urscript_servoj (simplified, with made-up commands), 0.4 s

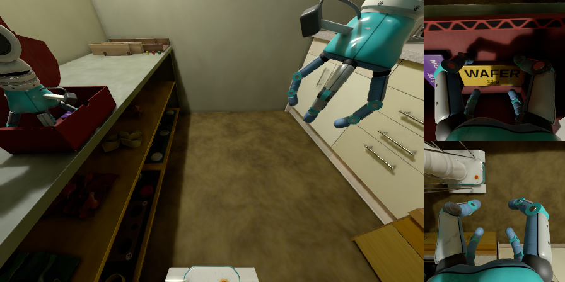R joints 88 63 -94 120 -85 60 -64, 380 -186 138, -3 18 -98, 71 -69 -15, 66, tips 0 -40 123, 39 0 123, 0 40 123, -40 0 123. L joints 56 66 -74 86 -104 73 -99, 471 437 21, -1 15 -99, -69 -72 -10, 86, tips 0 50 123, 51 0 123, 0 -49 123, -49 0 123. Torso joints 470. Base. Head 0 43. Camera 159 0 268, 73 0 -68, 0 -100 0
right: servoj([1.5293, 1.1019, -1.6379, 2.0990, -1.4885, 1.0411, -1.1121])
right: rq_move(122)
right: set_thumb([0.000, -0.040, 0.123])
right: set_index([0.039, 0.000, 0.123])
right: set_middle([0.000, 0.040, 0.123])
right: set_ring([-0.040, 0.000, 0.123])
left: servoj([0.9791, 1.1577, -1.2887, 1.5075, -1.8172, 1.2747, -1.7247])
left: rq_move(82)
left: set_thumb([0.000, 0.050, 0.123])
left: set_index([0.051, 0.000, 0.123])
left: set_middle([0.000, -0.049, 0.123])
left: set_ring([-0.049, 0.000, 0.123])
set_torso([0.470])
set_base([0.000, 0.000, 0.0000])
set_head([-0.0010, 0.7496])

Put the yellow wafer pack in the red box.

right: rq_move(121)
right: set_middle([0.000, 0.039, 0.123])
left: servoj([1.0372, 1.2230, -1.2581, 1.5801, -1.7663, 1.3568, -1.7215])
left: rq_move(74)
left: set_thumb([0.000, 0.052, 0.123])
left: set_index([0.053, 0.000, 0.123])
left: set_middle([0.000, -0.051, 0.123])
left: set_ring([-0.052, 0.000, 0.123])
set_base([0.000, 0.000, -0.0005])
